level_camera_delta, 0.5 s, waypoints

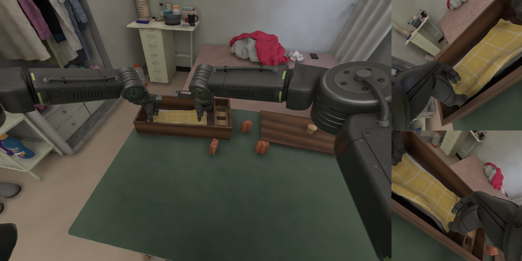R 16 404 466, -1 99 -12, 9 12 99, 20, tips 13 23 104, 20 56 106, 5 56 106, -9 33 55, -18 32 50. L -168 420 481, -1 99 -12, -8 -12 -99, 34, tips 13 -16 105, 20 -62 105, 6 -63 106, -8 -34 56, -17 -33 50. Base. Camera 480, 0 72 69, 100 0 0

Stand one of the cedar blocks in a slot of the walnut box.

R598469450506509499514t500493500i500507500m500507500r500501499l501500500 L501447499500500500501t500500500i500500500m500500500r500500500l500500500 B500500500
